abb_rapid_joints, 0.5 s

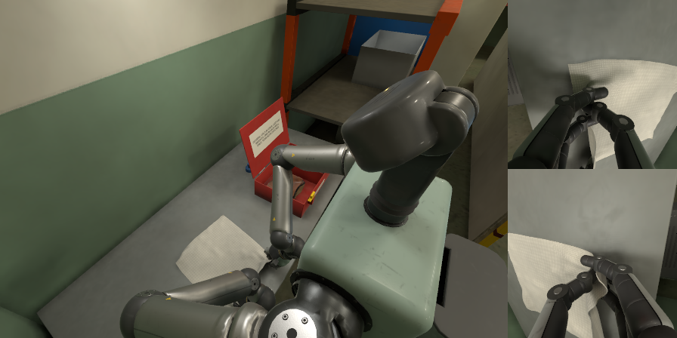R joints 68 9 -134 115 -69 -62 24, 319 -104 35, 42 -4 -90, -91 0 -42, 0, tips 0 3 142, 23 -7 143, 0 15 150, -23 -3 144. L joints 65 21 -130 118 -52 -68 0, 315 105 35, 42 -3 -91, 91 0 42, 0, tips 0 -7 140, 23 12 140, 0 -18 152, -23 6 140. Torso joints 889. Base. Camera 91 324 1016, 43 -59 -69, -81 -58 -1
T_ROB_R: MoveAbsJ [68.0,9.5,-133.7,115.3,-69.0,-62.4,23.8], vmax, fine, tool0;
T_ROB_R: g_MoveTo 0.0;
T_ROB_R: Set_thumb [0.0,2.8,141.8];
T_ROB_R: Set_index [23.0,-7.2,142.8];
T_ROB_R: Set_middle [0.0,15.4,149.8];
T_ROB_R: Set_ring [-23.0,-2.6,143.6];
T_ROB_L: MoveAbsJ [65.1,20.6,-130.3,118.3,-52.3,-67.8,0.0], vmax, fine, tool0;
T_ROB_L: g_MoveTo 0.0;
T_ROB_L: Set_thumb [0.0,-7.4,140.4];
T_ROB_L: Set_index [23.0,12.5,140.1];
T_ROB_L: Set_middle [0.0,-17.7,152.1];
T_ROB_L: Set_ring [-23.0,6.3,140.2];
Set_torso [889.4];
Set_base [0.0,0.0,0.0];

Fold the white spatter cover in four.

T_ROB_R: MoveAbsJ [68.2,9.7,-133.4,115.7,-69.2,-61.8,23.8], vmax, fine, tool0;
T_ROB_R: g_MoveTo 26.5;
T_ROB_R: Set_thumb [0.0,-22.1,144.5];
T_ROB_R: Set_index [23.0,22.4,146.6];
T_ROB_R: Set_middle [0.0,25.5,146.4];
T_ROB_R: Set_ring [-23.0,23.9,146.9];
T_ROB_L: MoveAbsJ [64.9,20.8,-129.9,118.5,-53.0,-68.1,0.3], vmax, fine, tool0;
T_ROB_L: g_MoveTo 27.0;
T_ROB_L: Set_thumb [0.0,22.9,145.3];
T_ROB_L: Set_index [23.0,-23.3,146.2];
T_ROB_L: Set_middle [0.0,-28.0,147.7];
T_ROB_L: Set_ring [-23.0,-24.8,146.4];
Set_base [-0.1,0.1,0.0];
